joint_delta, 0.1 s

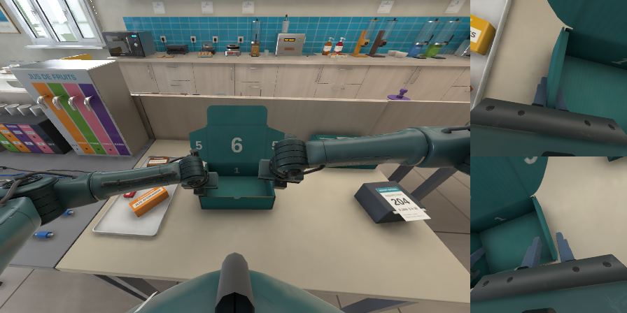R joints 95 37 -105 120 -123 79 -83, 467 -127 107, 48 -7 -87, -14 -99 0, 31. L joints 67 34 -87 105 42 -77 75, 509 111 20, 47 0 -88, 0 -100 0, 9. Torso joints 363. Base. Head 0 40. Camera 114 0 501, 77 0 -64, 0 -100 0

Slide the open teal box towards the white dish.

R500500500501500500500500 L495502495503479507506491 B520520500 E500501
